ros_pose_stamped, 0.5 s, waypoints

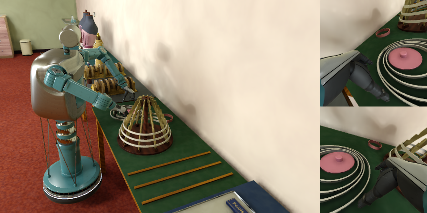R 419 73 42, 4 34 -94, 99 -10 0, 72, tips 15 -12 123, 16 106 124, 6 43 74. L 448 353 42, -4 -34 -94, -99 10 0, 70, tips 15 12 123, 15 -101 125, 6 -43 75. Base. Camera 658 -1591 950, 3 90 -44, 100 -1 4
right_pose: {position: {x: 0.4188, y: 0.0727, z: 0.0419}, orientation: {x: -0.732, y: -0.659, z: -0.129, w: 0.115}}
right_gripper: {position: 0.0717}
right_thumb: {thumb_x: 0.0154, thumb_y: -0.0122, thumb_z: 0.1230}
right_index: {index_x: 0.0157, index_y: 0.1057, index_z: 0.1237}
right_middle: {middle_x: 0.0059, middle_y: 0.0433, middle_z: 0.0743}
left_pose: {position: {x: 0.4475, y: 0.3535, z: 0.0423}, orientation: {x: 0.660, y: -0.731, z: 0.114, w: 0.130}}
left_gripper: {position: 0.0696}
left_thumb: {thumb_x: 0.0152, thumb_y: 0.0123, thumb_z: 0.1230}
left_index: {index_x: 0.0155, index_y: -0.1013, index_z: 0.1251}
left_middle: {middle_x: 0.0062, middle_y: -0.0434, middle_z: 0.0746}
base: {forward: 0.0000, left: 0.0000, turn_left: 0.000}

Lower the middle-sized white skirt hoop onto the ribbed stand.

right_pose: {position: {x: 0.4200, y: 0.0816, z: 0.0125}, orientation: {x: -0.732, y: -0.659, z: -0.129, w: 0.115}}
right_gripper: {position: 0.0716}
right_thumb: {thumb_x: 0.0158, thumb_y: -0.0116, thumb_z: 0.1230}
right_index: {index_x: 0.0157, index_y: 0.1054, index_z: 0.1238}
right_middle: {middle_x: 0.0059, middle_y: 0.0440, middle_z: 0.0746}
left_pose: {position: {x: 0.4466, y: 0.3438, z: 0.0122}, orientation: {x: 0.661, y: -0.731, z: 0.115, w: 0.129}}
left_thumb: {thumb_x: 0.0151, thumb_y: 0.0124, thumb_z: 0.1233}
left_index: {index_x: 0.0154, index_y: -0.1054, index_z: 0.1234}
left_middle: {middle_x: 0.0062, middle_y: -0.0434, middle_z: 0.0745}
base: {forward: 0.0001, left: -0.0002, turn_left: 0.000}
